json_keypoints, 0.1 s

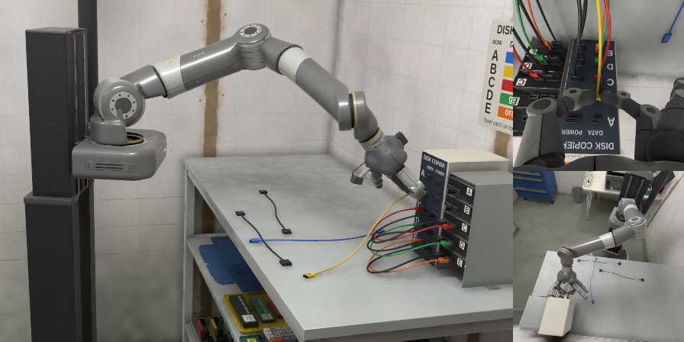R 815 -144 170, 64 20 -74, -30 95 0, 5, tips 0 -15 157, 30 124 157, 0 13 160, -30 125 157. Base. Camera 432 -1663 613, 0 97 -26, 100 2 5
{"arm": {"points": [738.3, -167.7, 259.3, 818.5, -155.3, 170.0, 811.1, -131.7, 170.1], "thumb": [0.0, -15.4, 157.4], "index": [30.3, 124.3, 157.2], "middle": [0.0, 12.6, 160.2], "ring": [-30.3, 124.8, 156.9]}, "base": [0.0, 0.0, 0.000]}

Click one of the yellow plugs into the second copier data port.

{"arm": {"points": [741.6, -166.2, 259.0, 821.9, -154.2, 169.7, 814.2, -129.8, 169.8], "thumb": [0.0, -15.9, 157.7], "index": [30.3, 124.7, 156.9], "middle": [0.0, 13.1, 160.4], "ring": [-30.3, 125.2, 157.0]}}
